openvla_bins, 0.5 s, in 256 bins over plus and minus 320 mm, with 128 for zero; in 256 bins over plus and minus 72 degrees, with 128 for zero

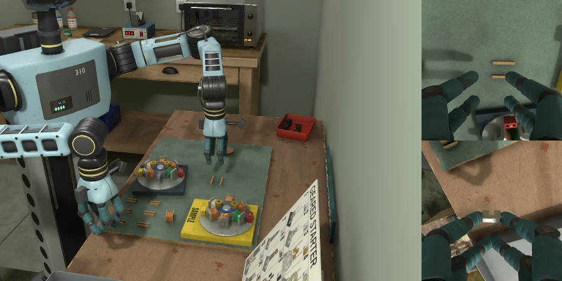R -243 190 966, 1 89 46, 86 22 -46, 18, tips 19 -17 130, 19 17 130, -19 5 130, -19 -4 131. L 18 47 1301, 4 88 47, -19 46 -87, 33, tips 18 25 131, 19 -24 131, -19 -24 131, -19 25 131. Base. Camera 733, -1 -89 -46

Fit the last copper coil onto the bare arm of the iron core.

128 128 128 128 128 128 8 128 128 128 128 128 128 128 128 128 128 128 128 96 150 87 128 121 125 75 128 128 128 128 128 128 128 128 128 128 128 128 128 128 128
